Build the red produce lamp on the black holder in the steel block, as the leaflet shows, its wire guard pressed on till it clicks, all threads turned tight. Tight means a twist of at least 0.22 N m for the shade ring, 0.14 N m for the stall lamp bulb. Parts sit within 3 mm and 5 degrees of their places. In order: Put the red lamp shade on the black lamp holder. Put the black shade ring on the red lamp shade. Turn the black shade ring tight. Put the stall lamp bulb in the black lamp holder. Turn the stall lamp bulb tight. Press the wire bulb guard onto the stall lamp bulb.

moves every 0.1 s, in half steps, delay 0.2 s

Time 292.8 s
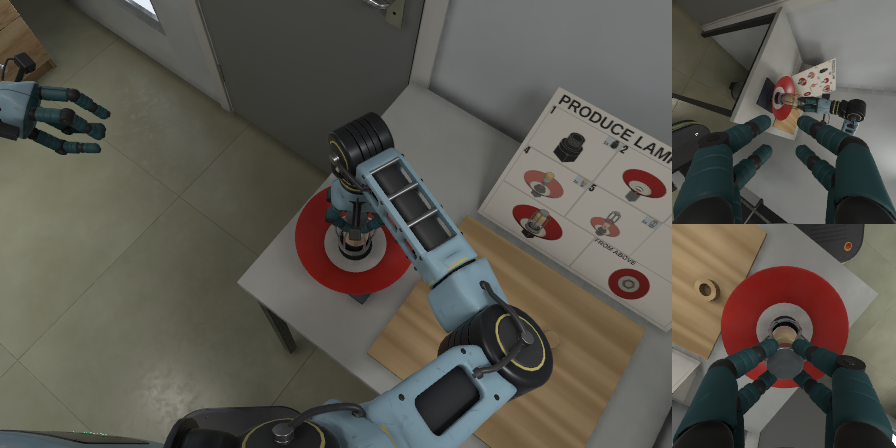C567 R507696336501600498400501508013t519487630i519516630m481517630r481485630e540639268 L407661357586551497551414500026t518521631i519479631m481479631r481521631e337637284

R500512497i502472485m502469482r502528485
R499514496i502472485m502469482r502528485
R497512497i502472485m502469482r502528485
R499512496i502472485m502469482r502528485
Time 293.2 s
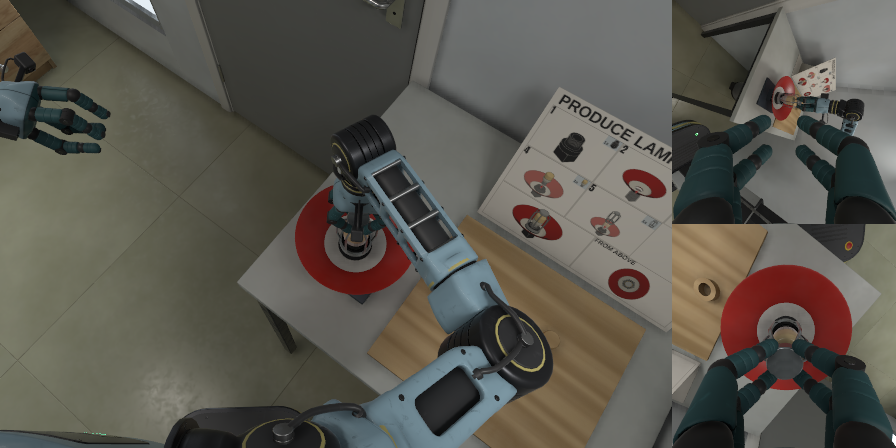C567 R508698336501600498400501508013t519487630i519516630m481517630r481485630e540639267 L407661357586551497551414500026t518521631i519479631m481479631r481521631e337637284

R500512497i502472485m502469482r502528485
R500514497i503472485m502469482r502528485
R499510498i503472485m502469482r503528485
R500498497i503472485m502469482r503528485
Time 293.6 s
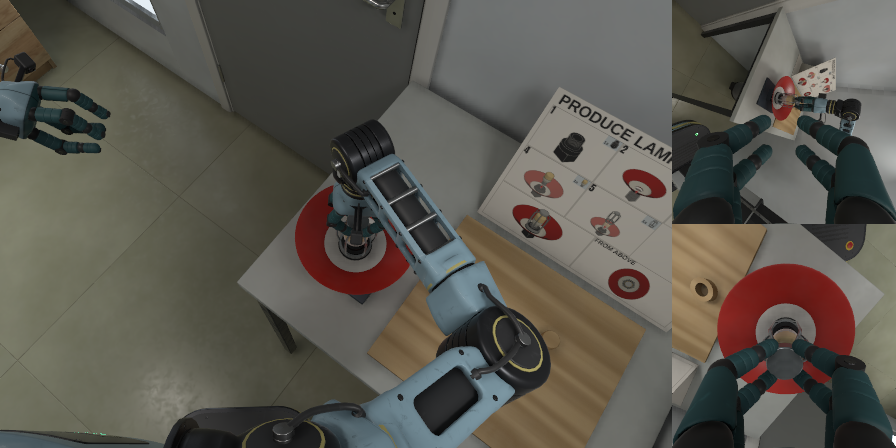C567 R508700336501600498400501508013t519487630i519516630m481517630r481485630e540640267 L407661357586551497551414500026t518521631i519479631m481479631r481521631e337637284

R500498497i503472485m502469482r503528485
Ri503472485m503469482r503528485
Ri503472485m503469482r503528485
Ri503472485m503469482r503528485
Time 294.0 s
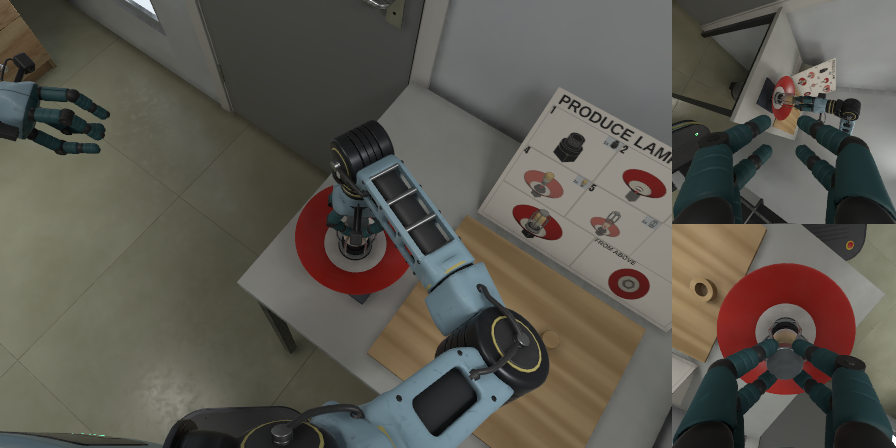C567 R507700336501600498400501508013t519487630i519516630m481517630r481485630e540640267 L407661357586551497551414500026t518521631i519479631m481479631r481521631e337637285

Ri503472485m503469482r503528485
Ri503472485m503469482r503528485
R499502498i503472485m503469482r503528485
R499504498i503472485m503469482r503528485
R499508498i503472485m503469482r503528485
R500510497i503472485m503469482r503528485
R500514497i503472485m503469482r503528485
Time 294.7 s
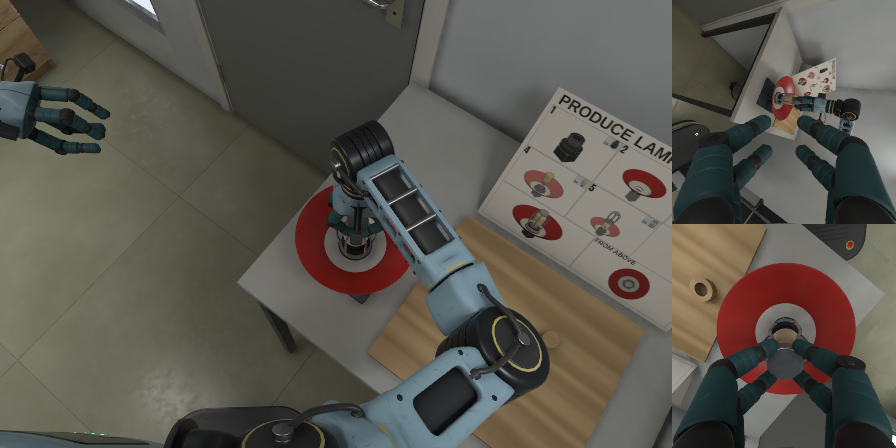C567 R507700336501600498400501508013t519487630i519516630m481517630r481485630e540640267 L407661357586551497551414500026t518521631i519479631m481479631r481521631e337637284

R500518497i503472486m503469482r503528485
R500520497i503472486m503469482r503528485
R500522497i503472486m503469482r503528485
R500524497t499519491i500472485m500471485
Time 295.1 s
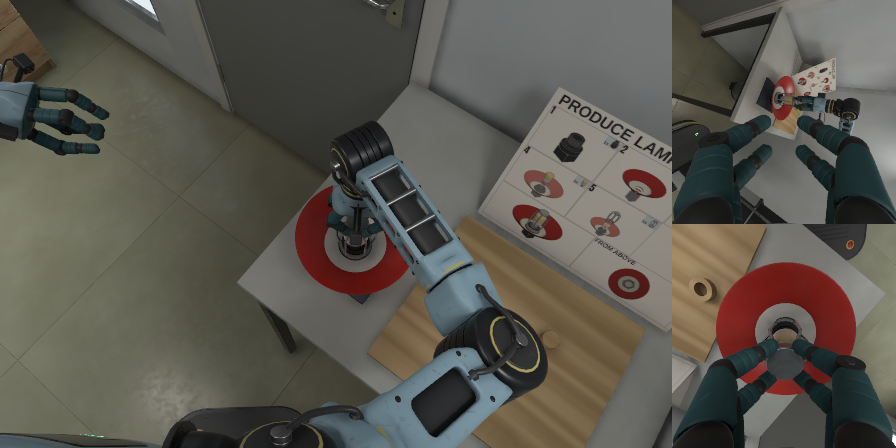C567 R507701336501600498400501508013t519487630i519516630m481517630r481485630e540640268 L407661356586551497551414500026t518521631i519479631m481479631r481521631e337637285

R502528496
R502500499
R503500497
hold
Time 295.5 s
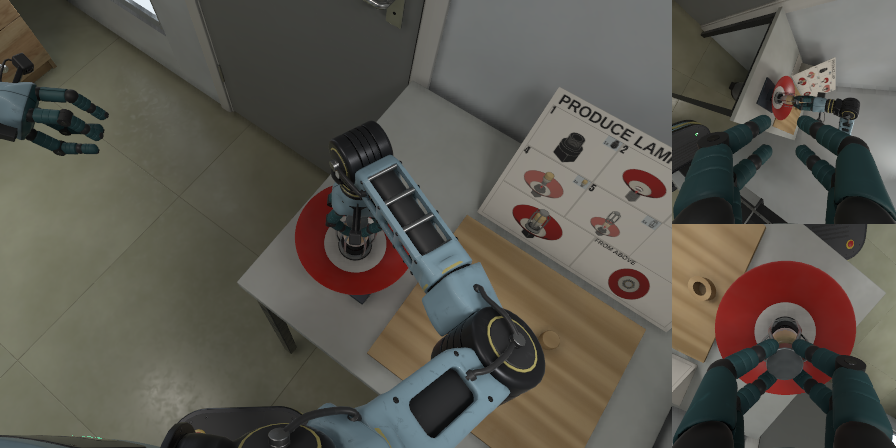C567 R507701336501600498400501508013t520487630i519516630m481517630r481485630e539641268 L406661356586551497551414500026t518521631i519479631m481479631r481521631e338637285

hold
hold
hold
hold
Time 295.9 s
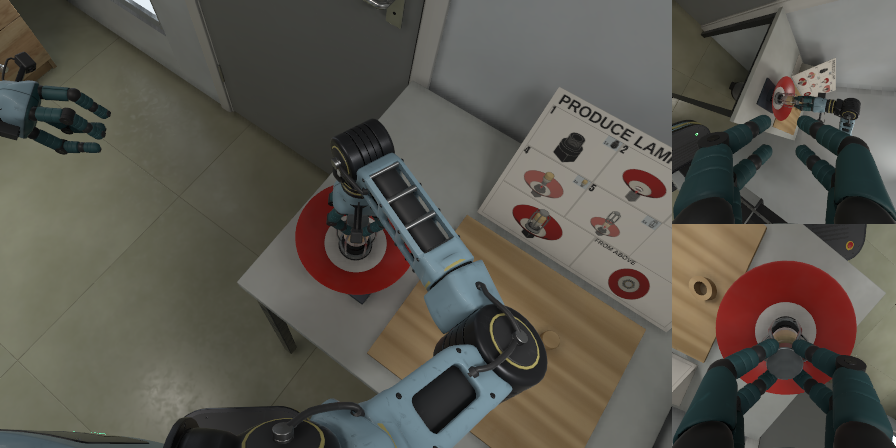C567 R508701336501600498400501508013t520487630i519516630m481517630r481485630e540640268 L407661357586551497551414500026t518521631i519479631m481479631r481521631e337637285

R499502496t499513495i500479491m500479491r500520491
Rt500504499i500494498m500494498r500506498
Rt500499500i500501500m500501500r500499500
Rt500497500i500503500m500503500r500497500
Rt500494500i500504500m500505500r500495500
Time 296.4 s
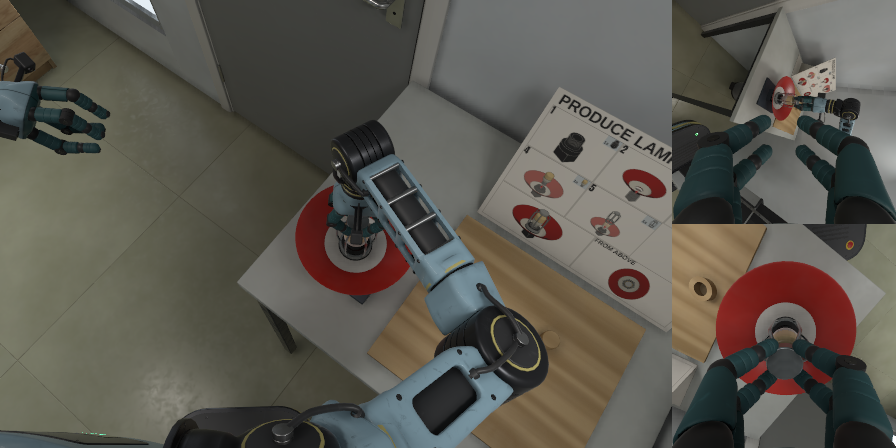C567 R508701336501600498400501508014t520487630i519517630m481518631r481485630e540640268 L407661357586551497551414500026t518521631i519479631m481479631r481521631e337637285

Rt499483500i500514500m500514500r500485500
Rt499482500i500516500m500515499r500483500
Rt499490500i500510500m500509500r500489500
Rt499498500i500502500m500501500r500497500
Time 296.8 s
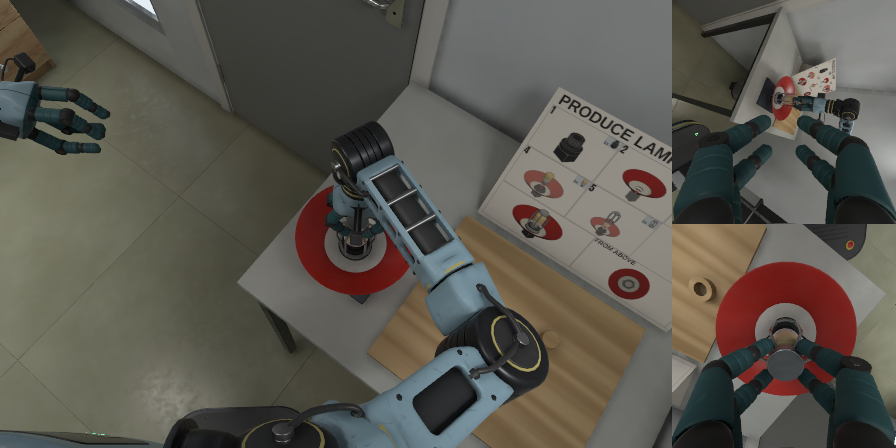C567 R508701336501600498400501508028t520479630i519523631m481525631r481478630e540640267 L407661357586551497551414500026t518521631i519479631m481479631r481521631e337637284

Rt500501501r500501501
R500492497
R502466496
R508436491
R530416474
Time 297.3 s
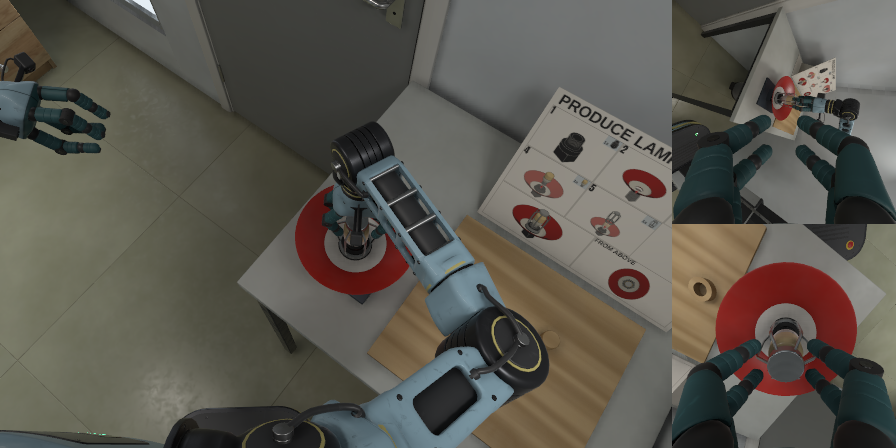C567 R508701336501600498400501508047t519469631i519532631m481532631r481468631e540640267 L407661357586551497551414500026t518521631i519479631m481479631r481521631e337637284

R553414455
R573424438
R579438433
R570452440
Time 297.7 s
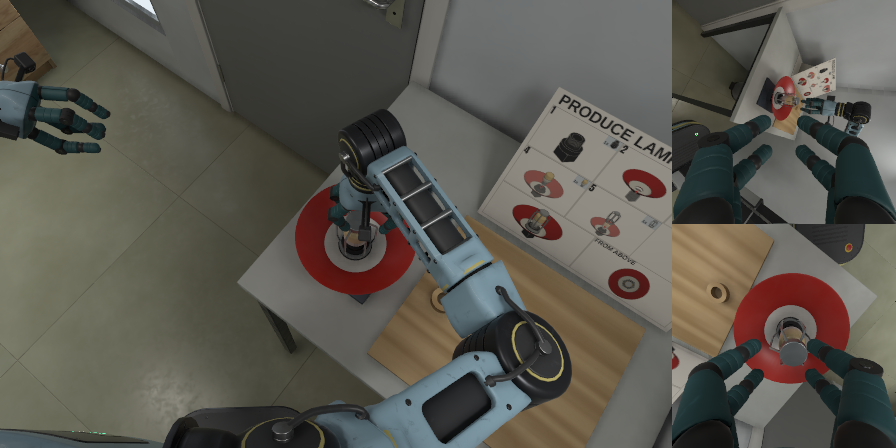C567 R511690333501600499400501508046t519469631i519531631m481531631r481469631e545635264 L407661357586551497551414500026t518521631i519479631m481479631r481521631e337637284

R553466455
R532478473
R514490486
hold
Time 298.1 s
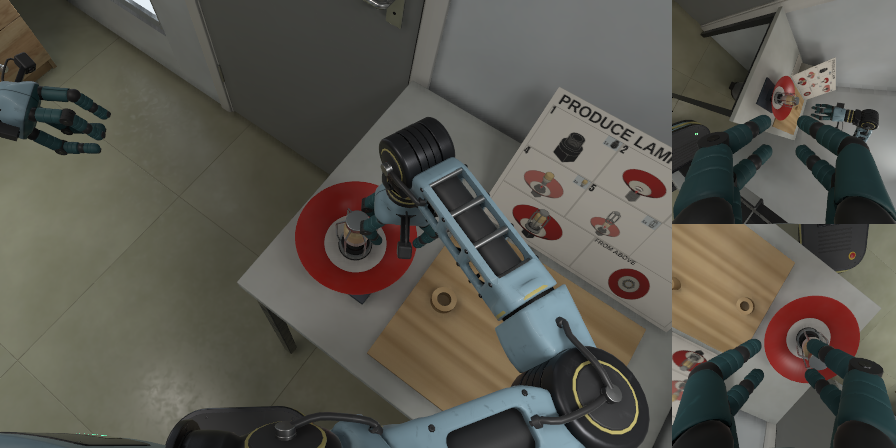C567 R523681323501600499400501508046t519469631i519531631m481531631r481469631e553623254 L407661356586551497551414500026t518521631i519479631m481479631r481521631e337637285

hold
hold
hold
hold
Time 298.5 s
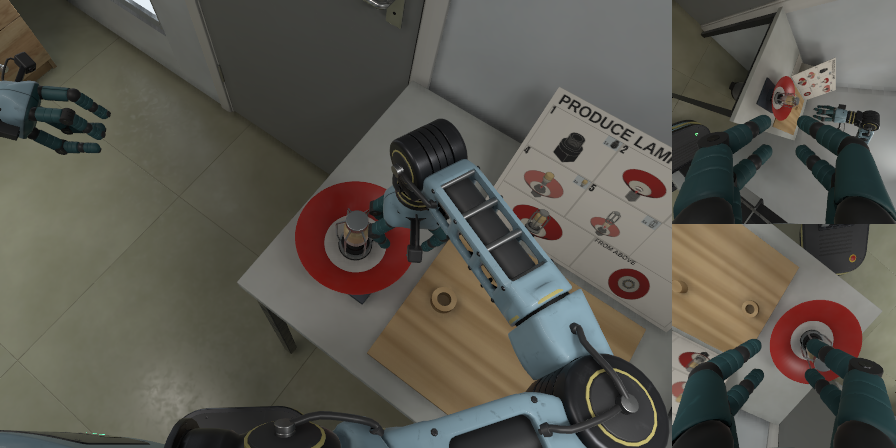C567 R525680322501600498400501508046t519469631i519531631m481531631r481469631e554620252 L407661357586551497551414500026t518521631i519479631m481479631r481521631e337637285

hold
R500500497
hold
hold
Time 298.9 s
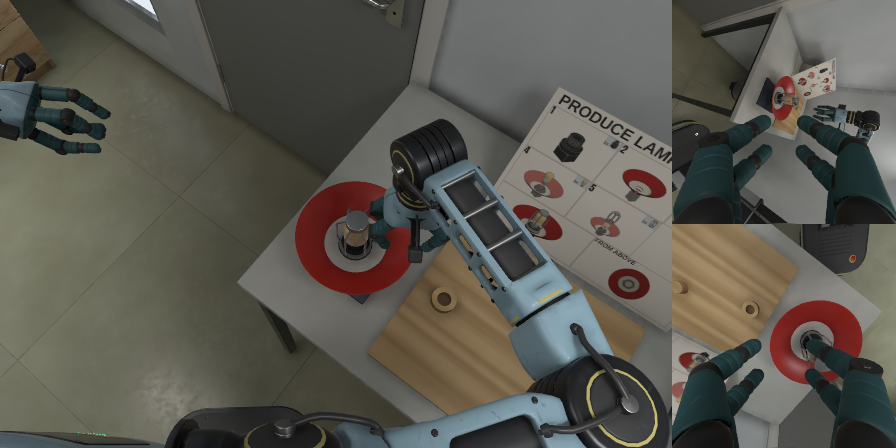C567 R525680322501600498400501508046t519469631i519531631m481531631r481469631e554620252 L407661357586551497551414500026t518521631i519479631m481479631r481521631e337637285

hold
hold
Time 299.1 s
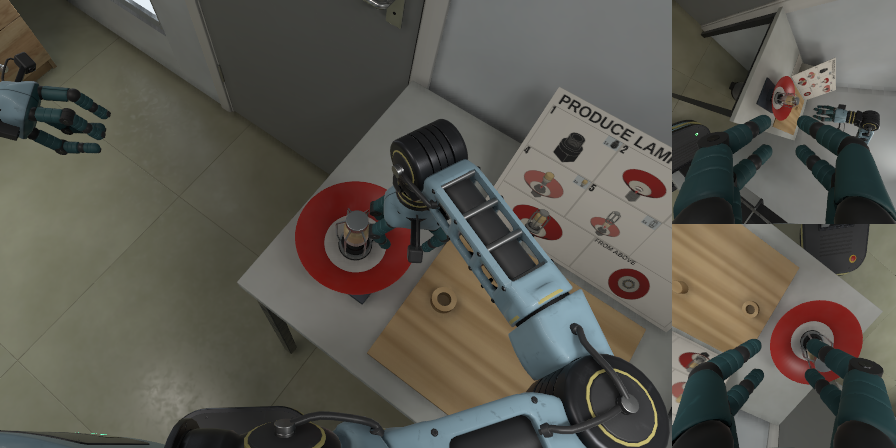C567 R525680322501600498400501508046t519469631i519531631m481531631r481469631e555620252 L407661357586551497551414500026t518521631i519479631m481479631r481521631e337637285

hold
R497498497
done
